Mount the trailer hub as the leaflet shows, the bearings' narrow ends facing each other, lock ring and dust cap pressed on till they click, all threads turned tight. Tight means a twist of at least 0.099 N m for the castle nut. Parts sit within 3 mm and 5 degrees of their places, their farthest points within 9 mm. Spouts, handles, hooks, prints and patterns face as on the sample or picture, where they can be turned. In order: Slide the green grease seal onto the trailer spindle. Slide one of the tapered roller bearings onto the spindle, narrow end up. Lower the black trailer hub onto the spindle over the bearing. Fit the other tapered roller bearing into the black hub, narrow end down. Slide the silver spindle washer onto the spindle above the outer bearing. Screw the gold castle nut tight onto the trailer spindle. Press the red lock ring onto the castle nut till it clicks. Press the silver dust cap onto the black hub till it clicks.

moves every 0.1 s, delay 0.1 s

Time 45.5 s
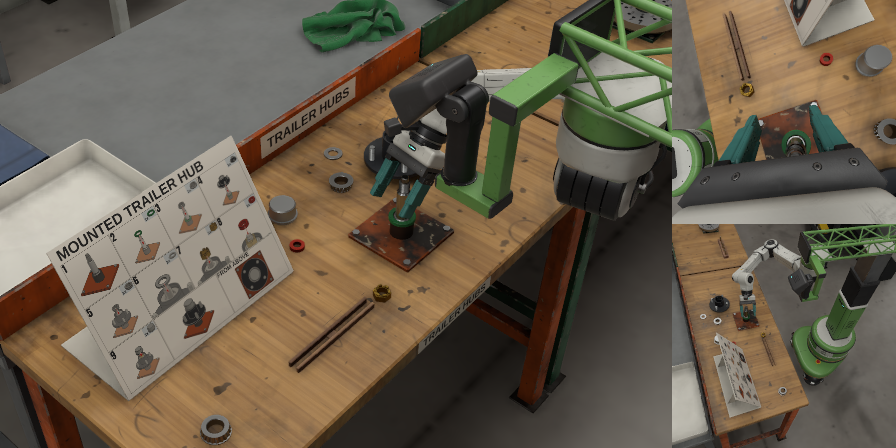C542 R523793582456582463436500577068e633744608

R465489450
R465494450e447497514
R465498450e443499511
R465500450
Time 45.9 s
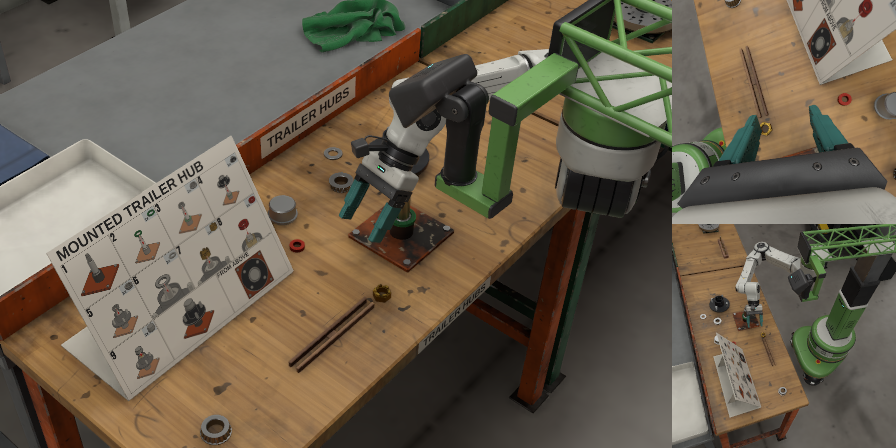C542 R508789560456582463436500577068e613740615

R465502449
R465504450
R465505450
R465506450
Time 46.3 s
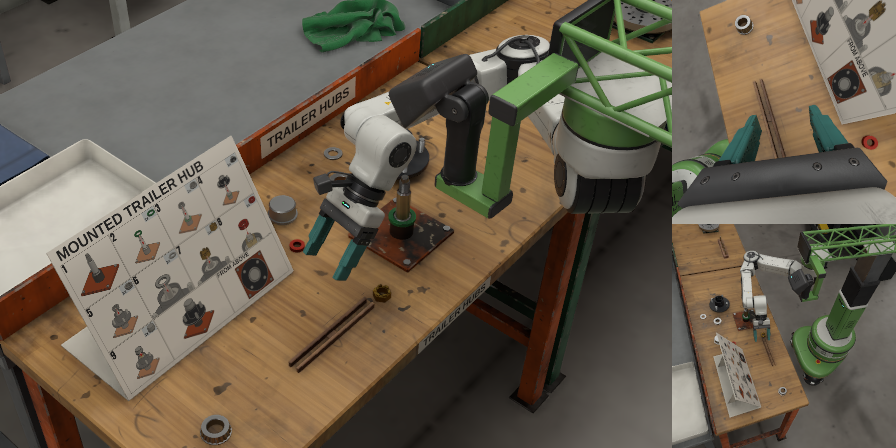C542 R493790538457582463436500577068e584739616

R465508450
R466509451500500501500
R466510451
R466511451
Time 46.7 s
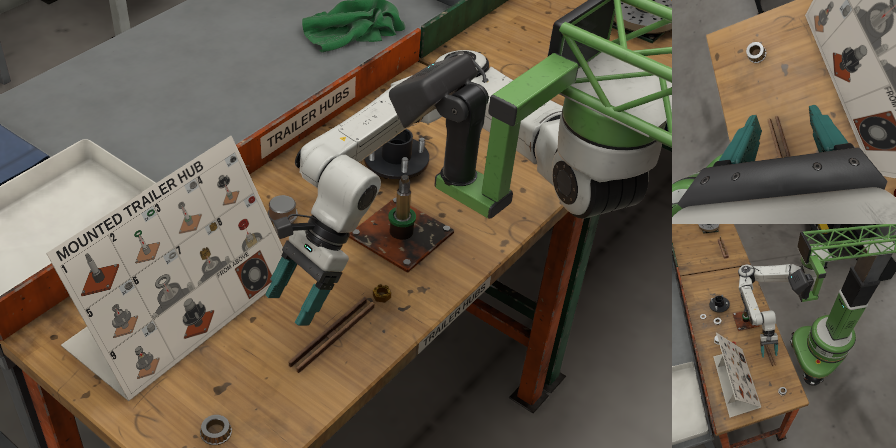C542 R478794516456582463436500576068e555741606

R466513451
R466514452
R466515453
R468517455
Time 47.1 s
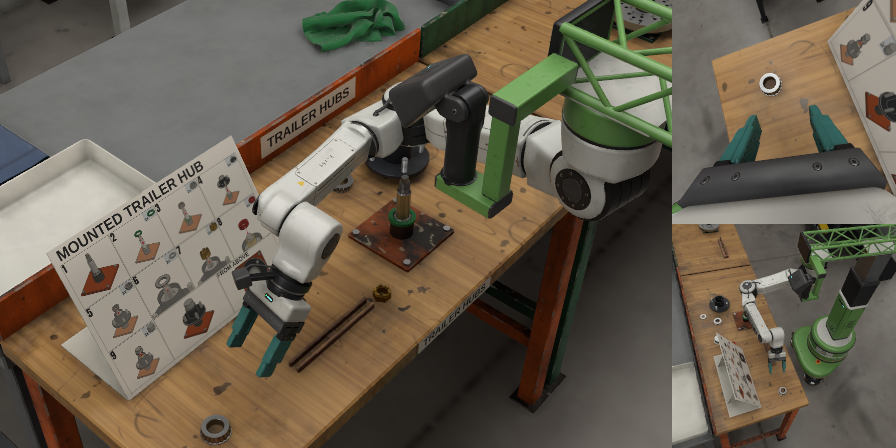C542 R464800494456582463436500576068e533745590

R471519460
R477517469
R485514480
R491510490
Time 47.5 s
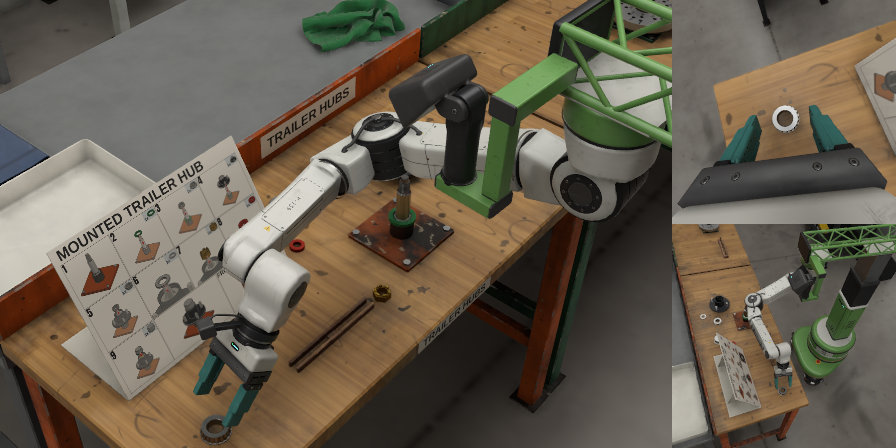C542 R453808478456582463436500576068e520750572

R496507497
R499504499
hold
hold
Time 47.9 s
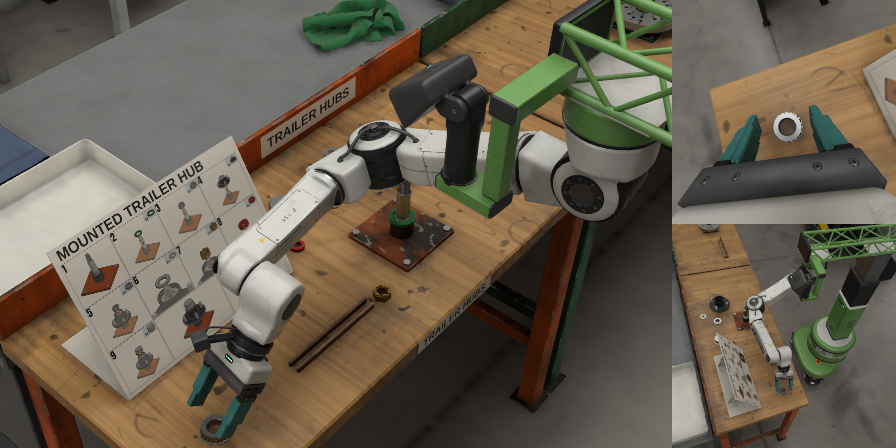C542 R451810476456582463436500577068e519752568

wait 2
R500508501
R500516501
R500517501
R500513500
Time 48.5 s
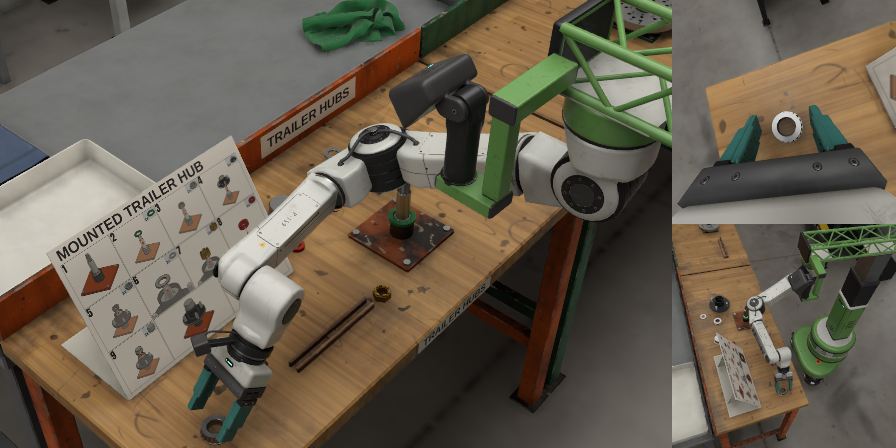C542 R451814476456582463436500577068e519754568

R500509500
R500505500
hold
hold
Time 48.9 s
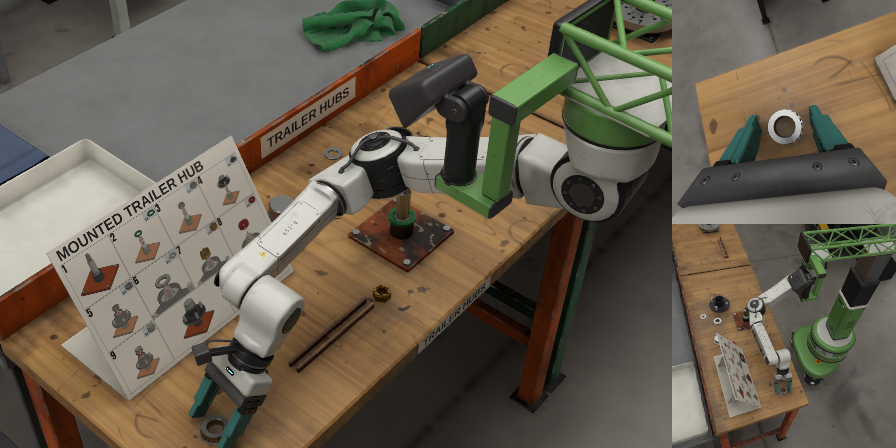C542 R451818476456582463436500577068e520756567

hold
hold
R500499500500500500475
hold
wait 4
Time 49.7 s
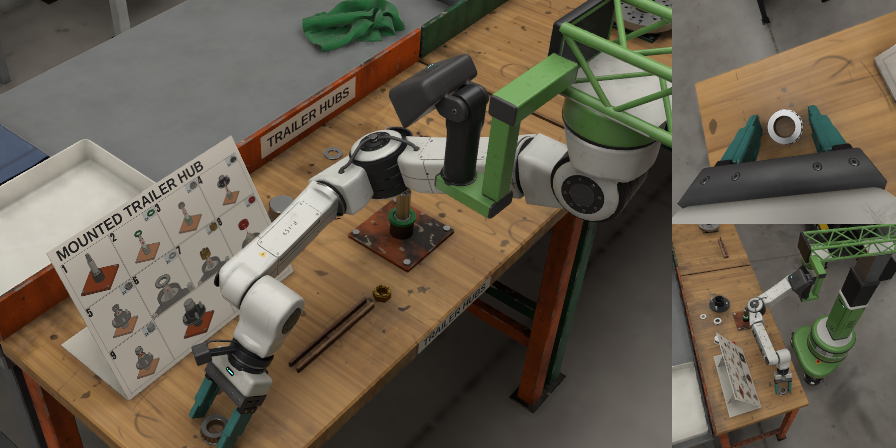C542 R451818476456582463436500577061e520756567

hold
hold
R501499501
R505492506
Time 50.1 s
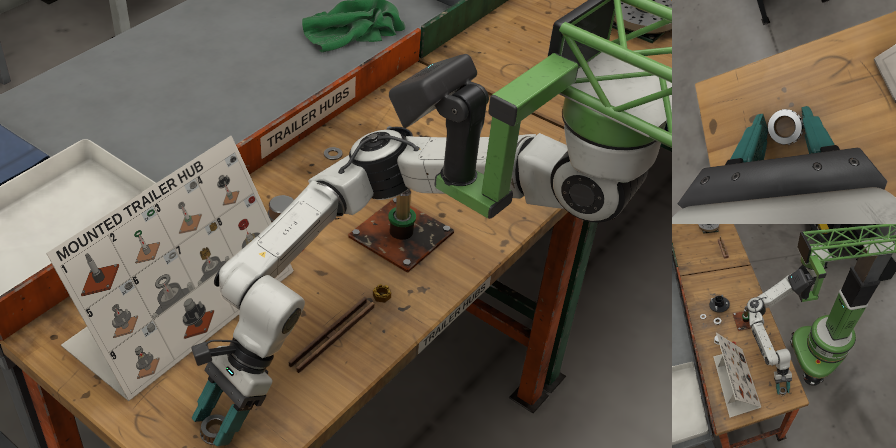C542 R451818477456582463436500577049e520756567

R510484514
R518477527
R527475538
R524480535
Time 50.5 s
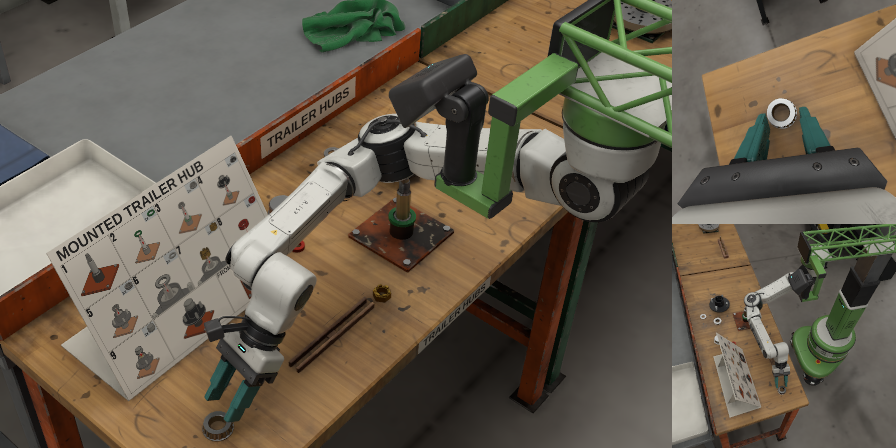C542 R457811485456582463436500577043e523753575

R512491517
R503499503
hold
hold
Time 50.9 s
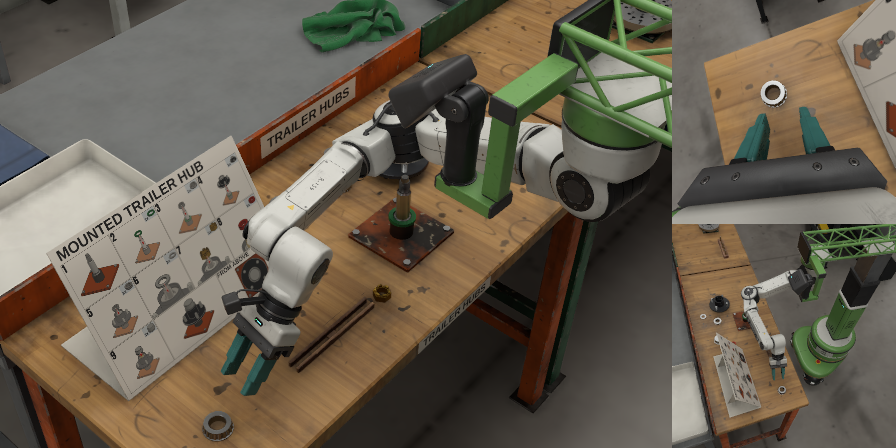C542 R461807492456582463436500577043e530750584

R495495492500500500525
R489492483
R482497475
R479505471
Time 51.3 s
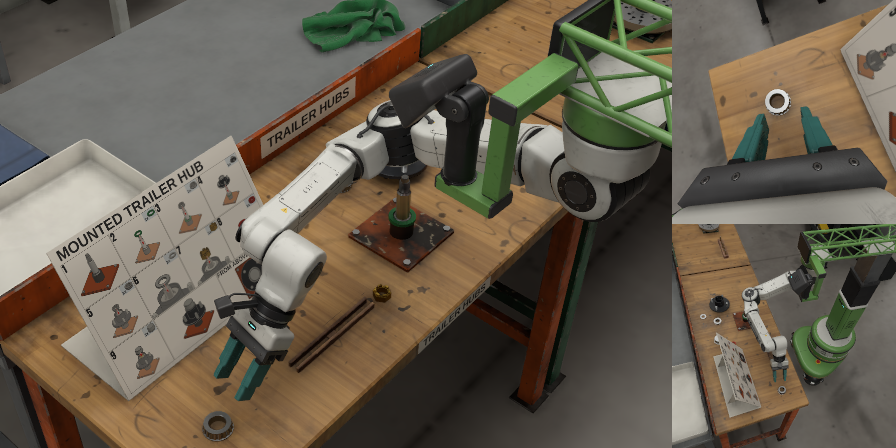C542 R458805487456582463436500577051e527749581

R483510476
R490510486
R496508494
R499505498
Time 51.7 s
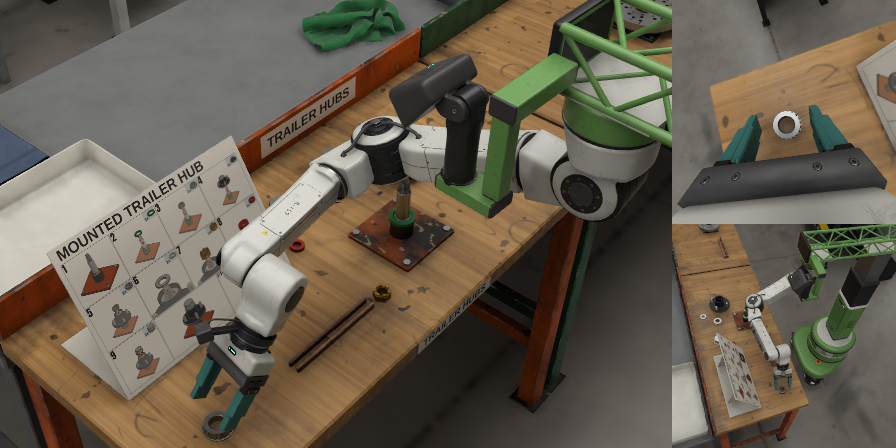C542 R452809478456582463436500577068e520751571

R500502499
hold
hold
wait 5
R500507500
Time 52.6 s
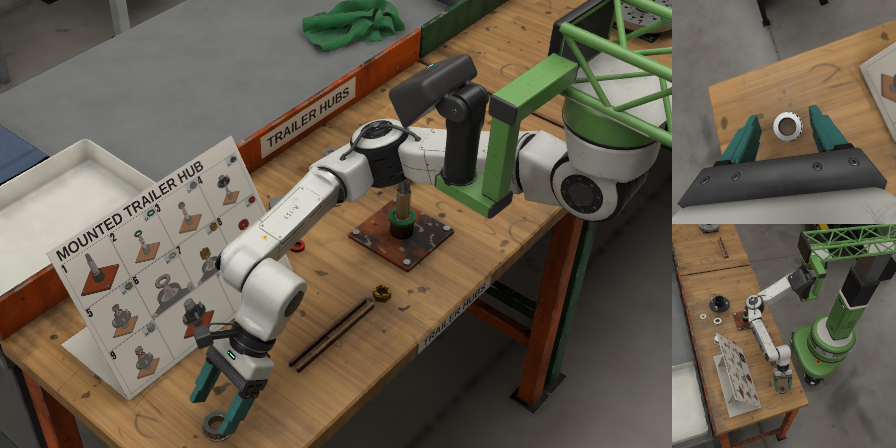C542 R452810478456582463436500577068e520752570

R500515500
R500517500
R500514500
R500509500
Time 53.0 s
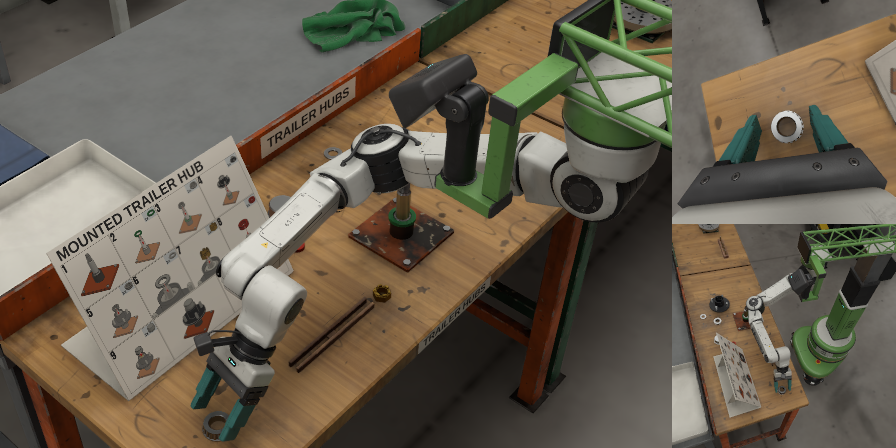C542 R452815478456582463436500577068e520755569

R500504500
hold
R500501500
R500500500
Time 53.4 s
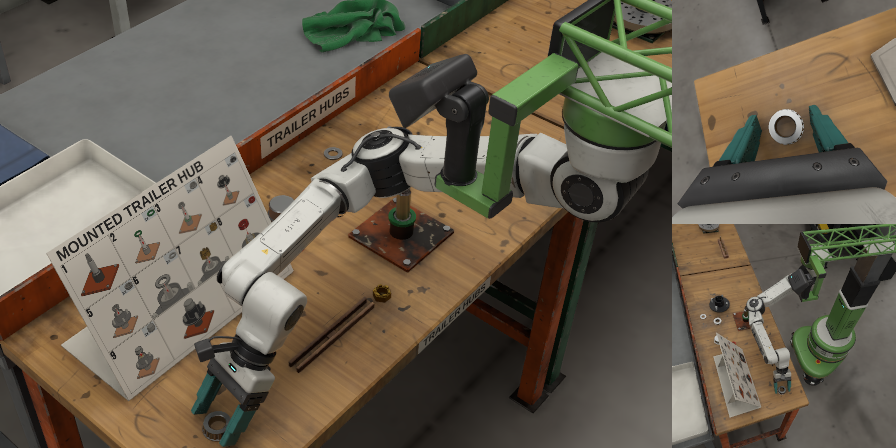C542 R452818478456582463436500577068e521756569

hold
R500499500500500500472
hold
hold
hold
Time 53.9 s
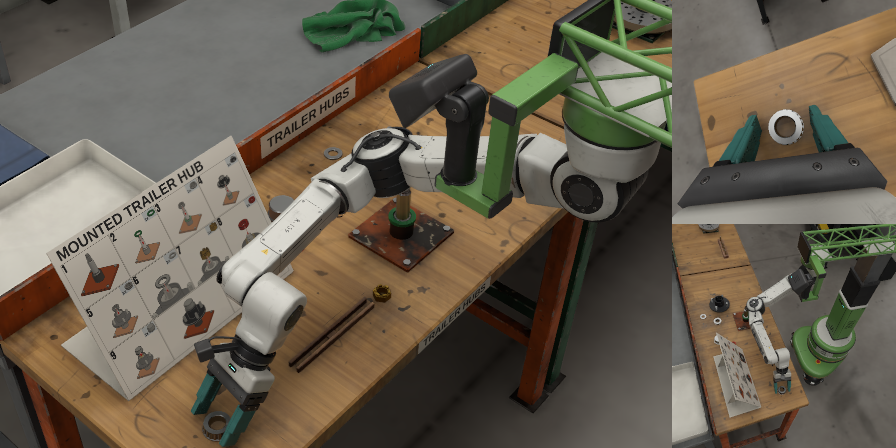C542 R452818478456582463436500577068e521756569

hold
hold
hold
hold
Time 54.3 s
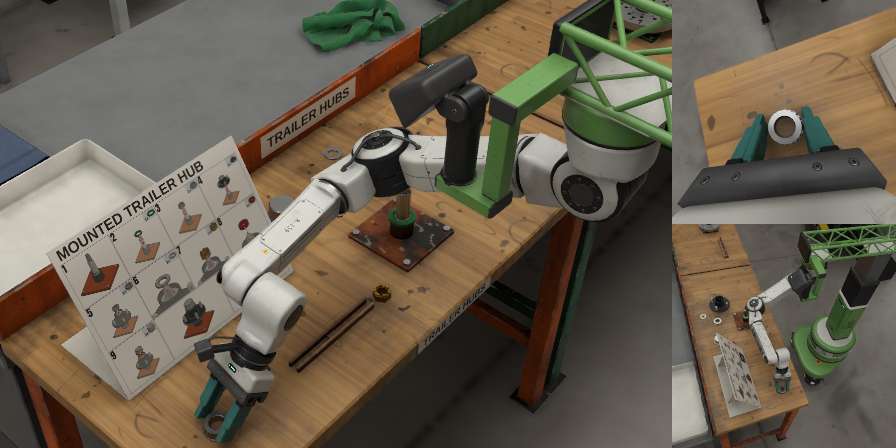C542 R452818478456582463436500577049e521756569

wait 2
R505492506
R510484514
R519477527
R527475538
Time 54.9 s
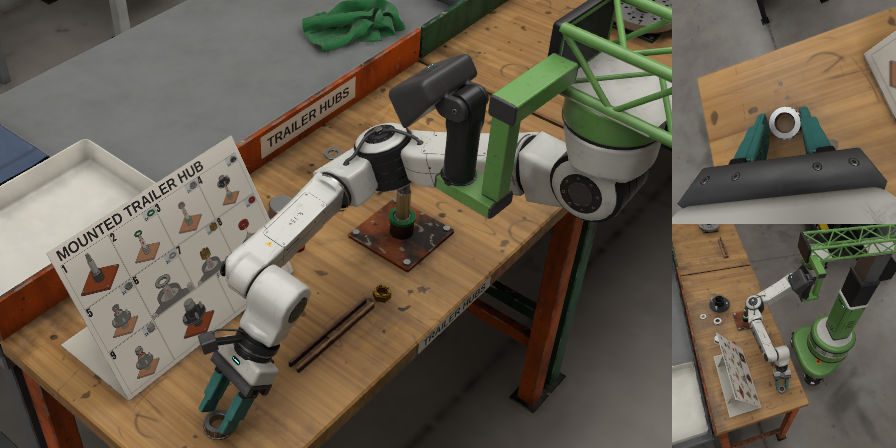C542 R454815481456582463436500577040e522755572

R530476542
R519486526
hold
R500501500
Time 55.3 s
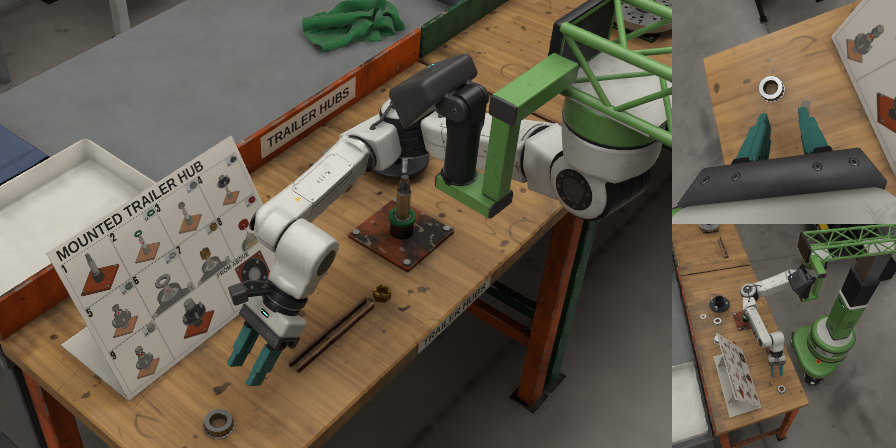C542 R464806496455582463436500577040e533750588

hold
R500499499500500500528
R495497492
R488494484
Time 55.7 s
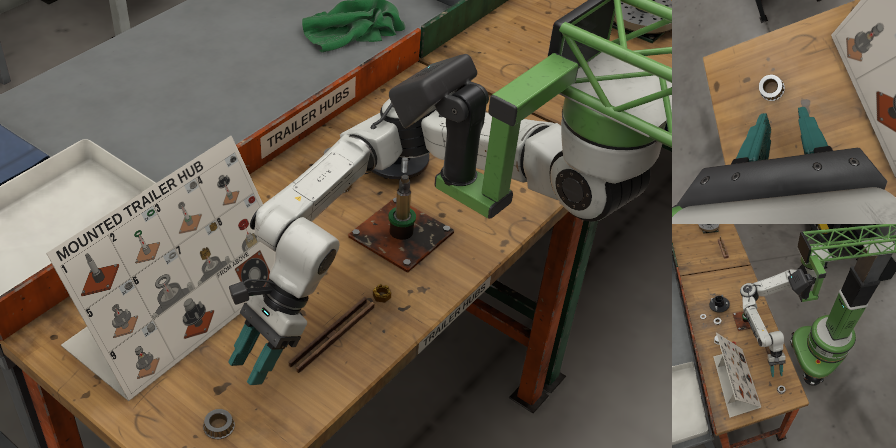C542 R464806496456582463436500577040e533750588

R480498473
R474505465
R478511469
R485512480
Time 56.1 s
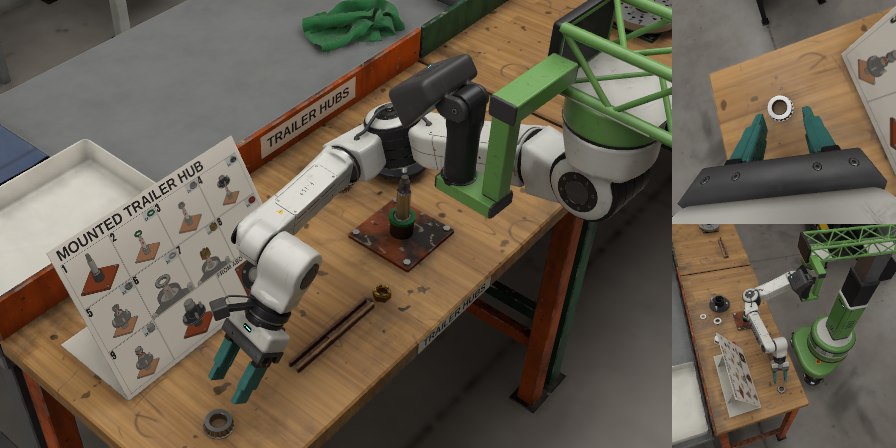C542 R456806485456582463436500577055e524750577

R492510491
R497507496
hold
hold
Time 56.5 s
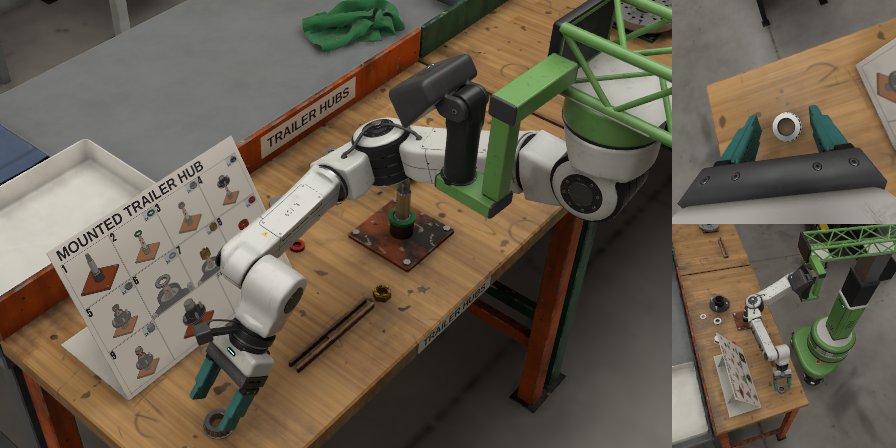C542 R452810479456582463436500577068e520752571

hold
R501508500
R501517500
R500518499
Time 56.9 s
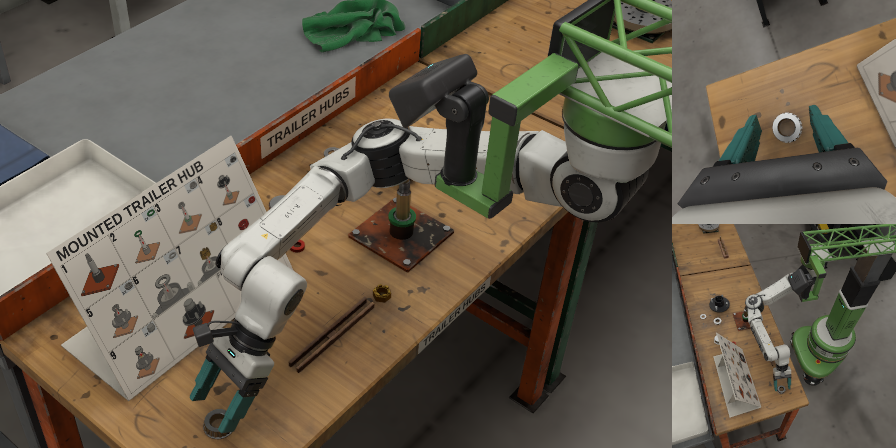C542 R452812479456582463436500577068e521753571

R500515500
R500510500
R500505500
hold
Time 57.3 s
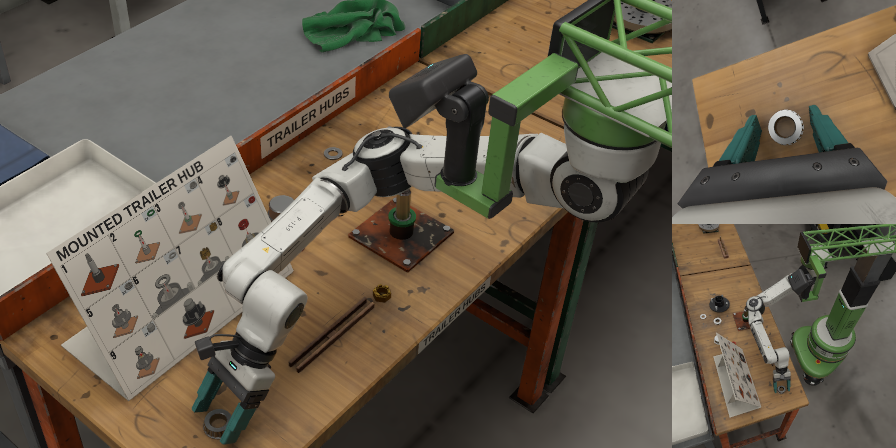C542 R452818479456582463436500577068e521757570

R501501500
hold
hold
R501500500
R501499500
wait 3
R500499500500500500474
hold
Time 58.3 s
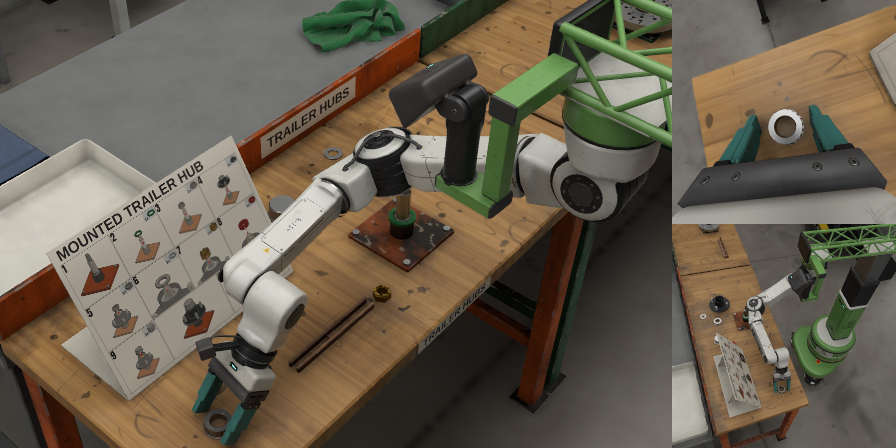C542 R452818479456582463436500577068e522757570

hold
hold
hold
hold
hold
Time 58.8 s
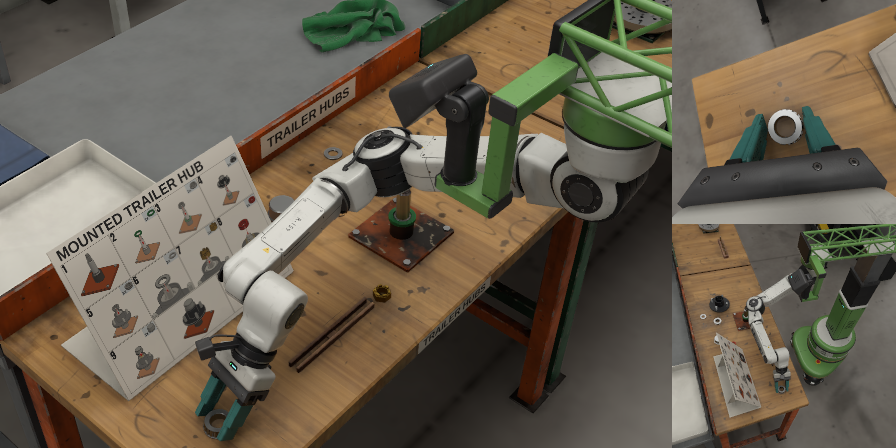C542 R452818479456582463436500577050e522757570

hold
R501496501500500500492
R501489501
R504482506
R510479514
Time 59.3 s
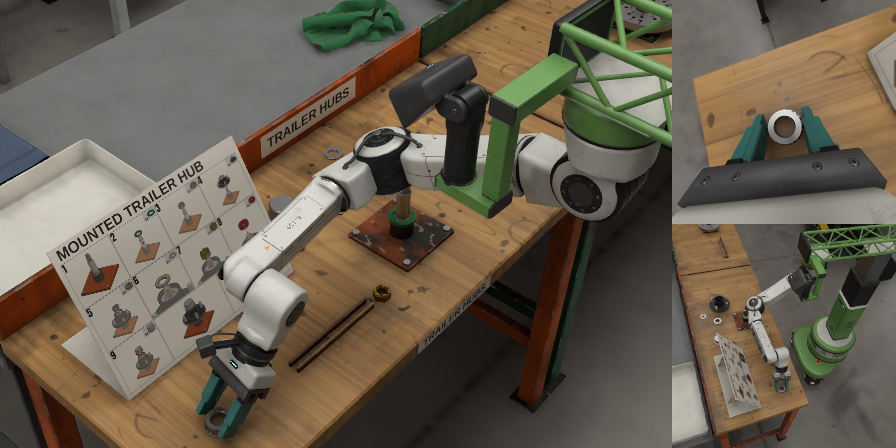C542 R452816479456582463436500577049e521756570

R518477525
R525476535
R530477542
R533478546
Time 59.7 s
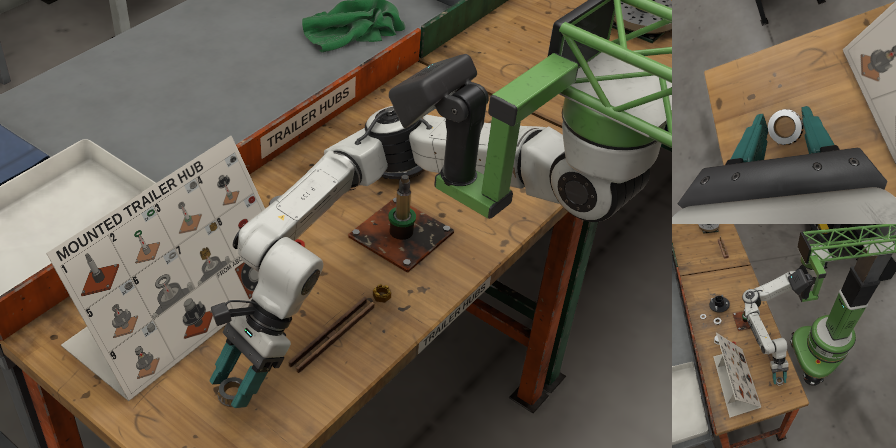C542 R459807490455582463436500577049e528751582

R534478548
R535480548
R535481548
R535481549
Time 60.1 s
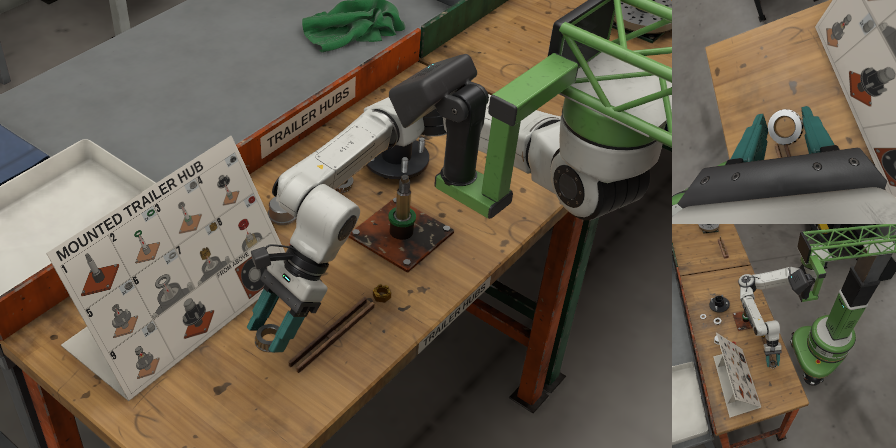C542 R473798510455582463436500577049e546745600

R535482550
R536483549
R536484549
R535484549
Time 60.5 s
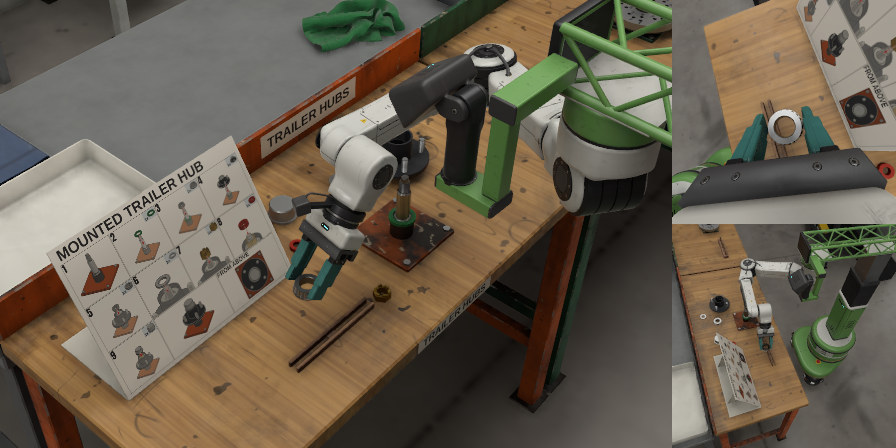C542 R488790531456582463436500577049e571740613

R535484550
R535485550
R535486550
R536487550
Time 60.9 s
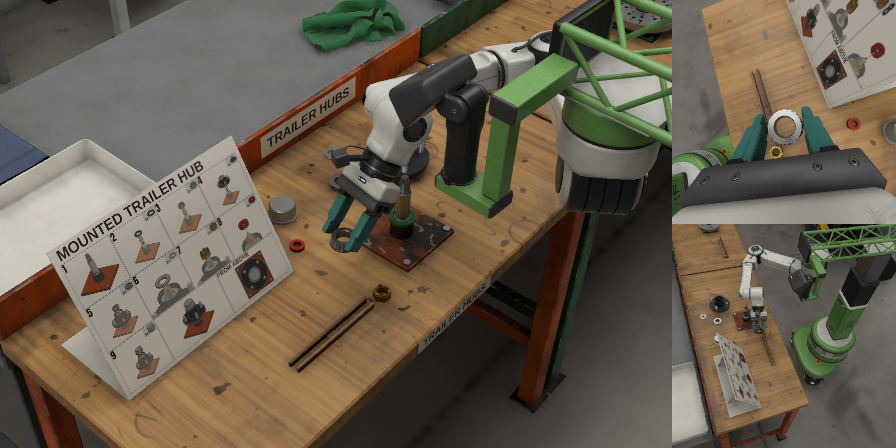C542 R503784553456582463436500577049e600737617

R536488551
R535489551
R533492548
R529495542
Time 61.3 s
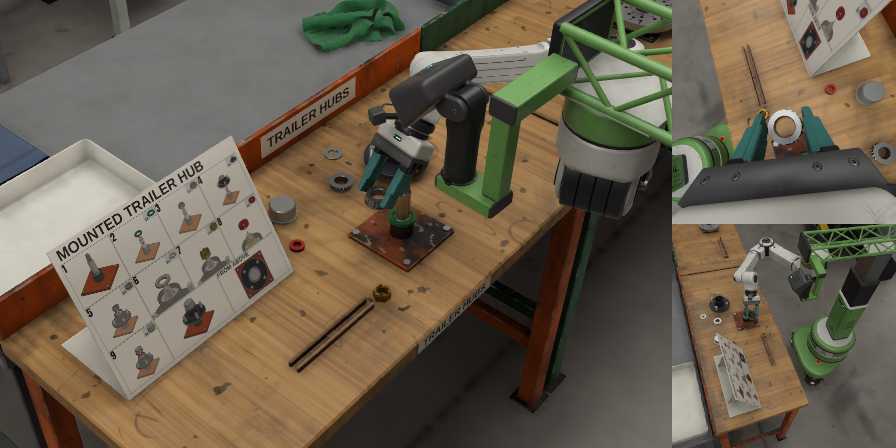C542 R519779574456582463436500577049e626737612

R523499533
R516502523
R509504514
R504504507
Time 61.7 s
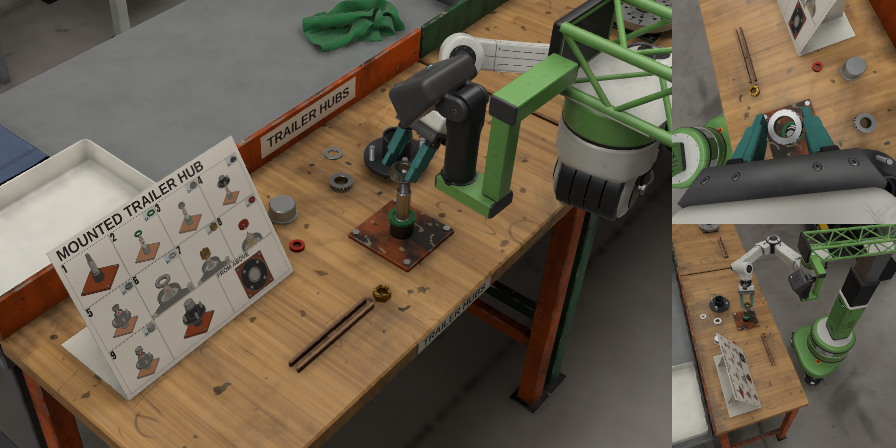C542 R529778589456582463436500577049e637738607

R502503502
hold
hold
R500499500
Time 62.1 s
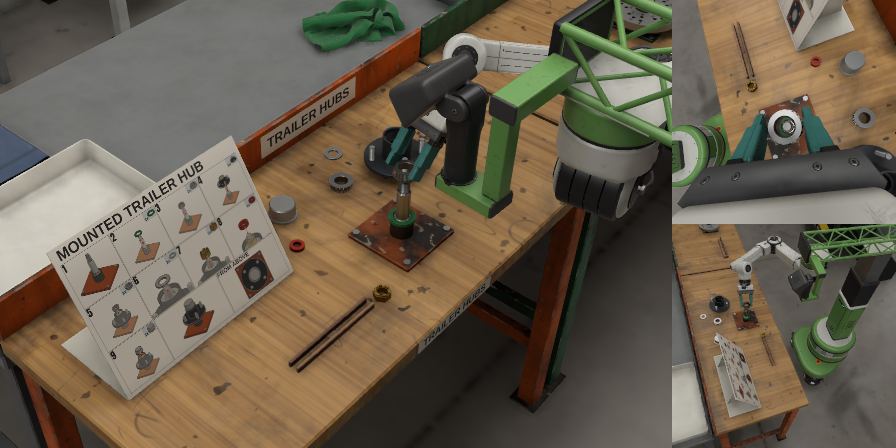C542 R530779591456582463436500577049e638739606

hold
R500504500
R500512500
R500518501
R500519501
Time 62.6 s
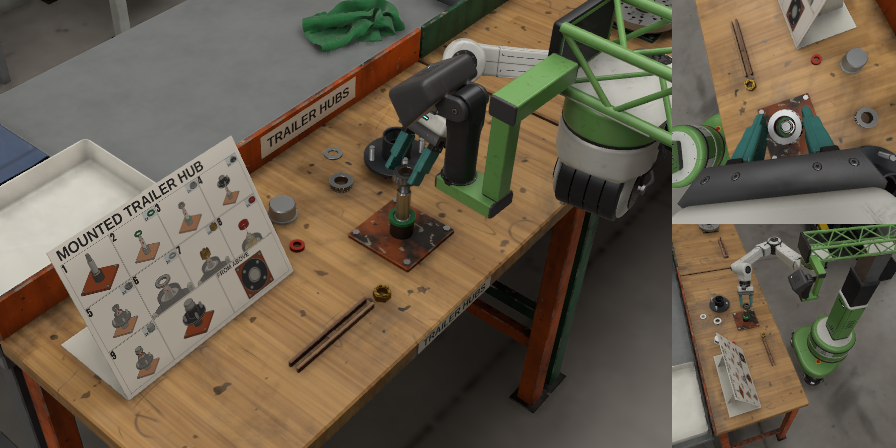C542 R530783591456582463436500577049e638741606

R500517500
R500515499
R500518500
R500523500
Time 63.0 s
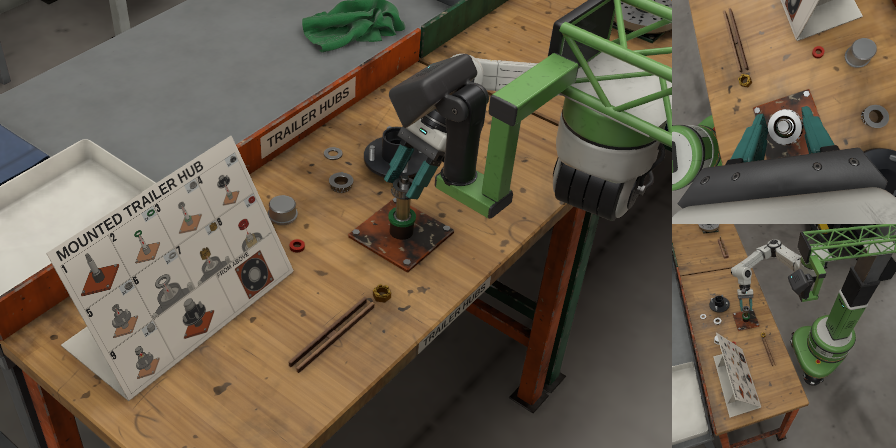C542 R530791591456582463436500577049e638745605

R500526500
R500524500
R501521500
R501515500
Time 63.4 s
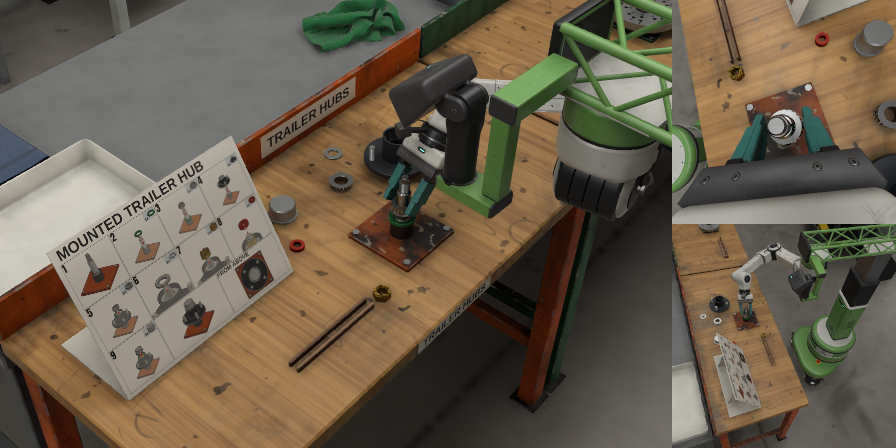C542 R530802591456582463436500577049e638751603

R500509500
hold
hold
R500499500
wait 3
R500500500500500500538
hold
hold
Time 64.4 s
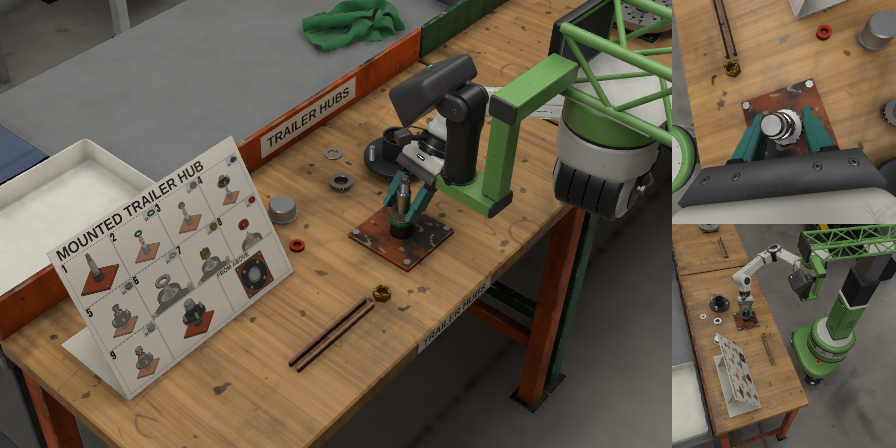C542 R530805591456582463436500577049e638754603

hold
hold
hold
hold
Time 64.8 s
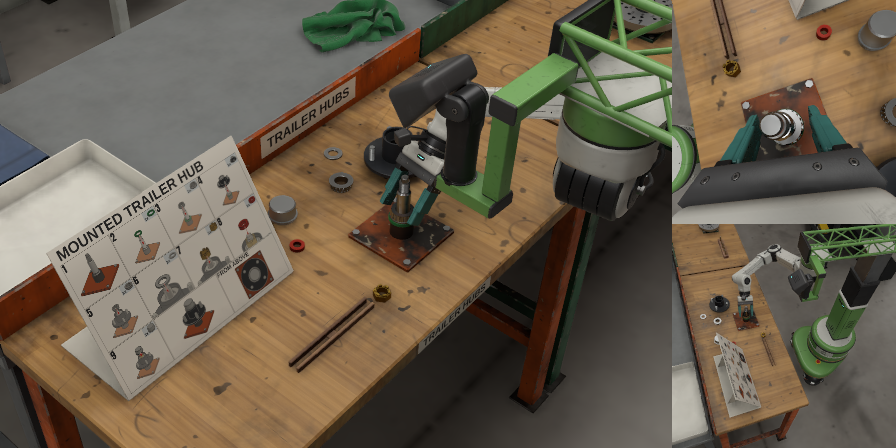C542 R530805591456582463436500577071e638754603

hold
R500499500
R503495505502498498500
R506490513504496495500
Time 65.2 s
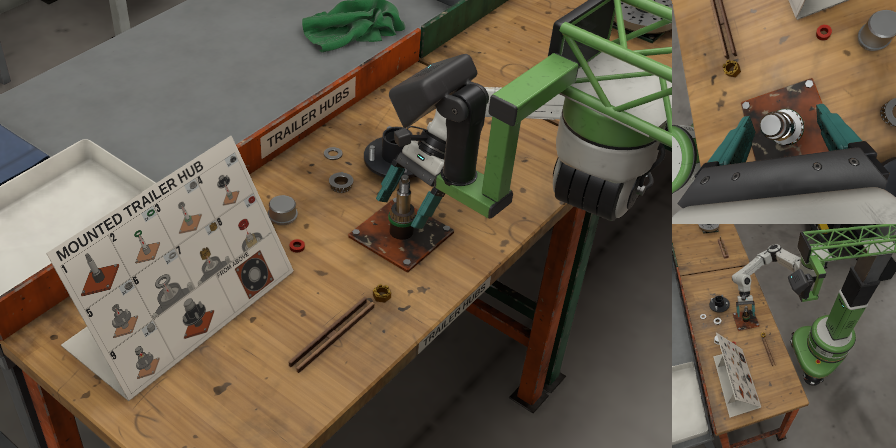C542 R530805591456582463436500577087e638754603

R508486528508494491500
R507484542511492489500
R504485552513490487500
R502487557514489486500
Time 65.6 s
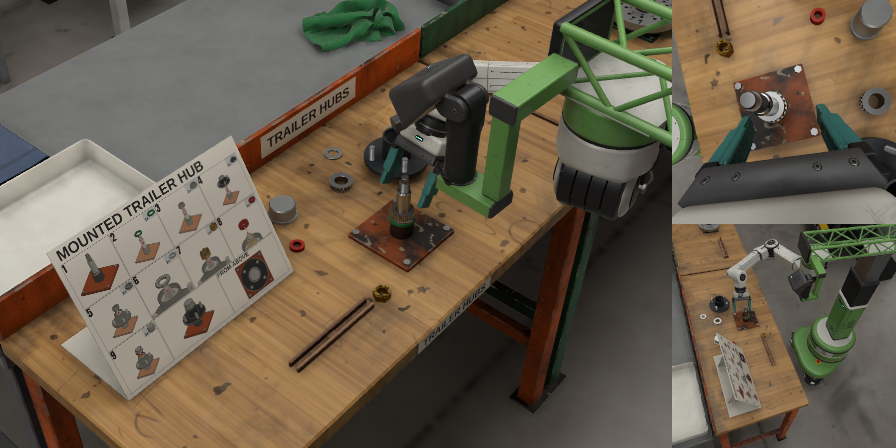C542 R533800603469590469429500571087e633742608

R501490560515489487500
R500492561516489488500
R499495557515490489500
R498498549514491491500
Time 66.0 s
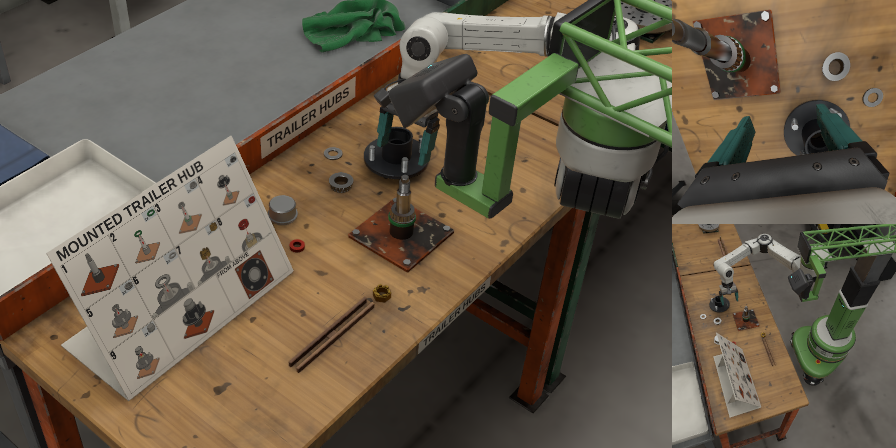C542 R533795628490599486419500558087e618727615

R498502536510494494500
R498504523
R499504512
R500504505
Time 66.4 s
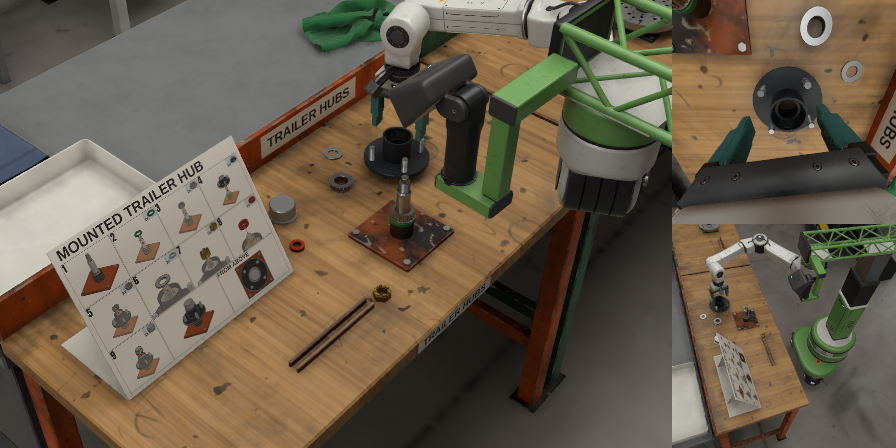C542 R532795644500600499414500550087e608723617

hold
hold
hold
R501510500
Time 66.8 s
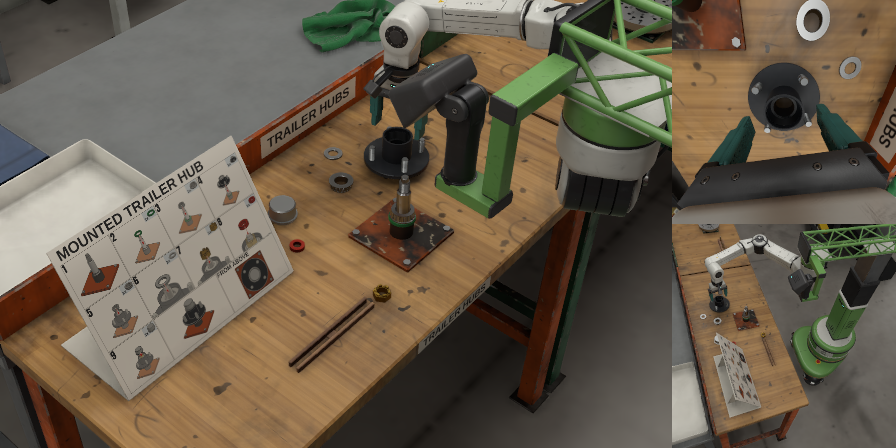C542 R531796646500600500414500550087e607724617

R500520500
R500527500
R500528501
R500525501
